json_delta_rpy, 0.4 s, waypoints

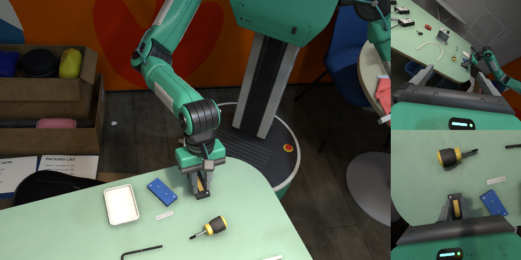R 688 31 27, 17 20 -96, 72 -69 -2, 24. L 541 393 259, 65 -66 -38, -54 -75 37, 110. Camera 1179 172 828, -61 -22 -76, -43 90 9

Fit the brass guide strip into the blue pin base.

{"right": {"position": {"x": 0.5, "y": 0.1, "z": -0.2}, "rotation": {"roll": 0.0, "pitch": -0.8, "yaw": 0.0}, "grip": 0.00}, "left": {"position": {"x": 0.1, "y": -0.9, "z": -0.4}}}
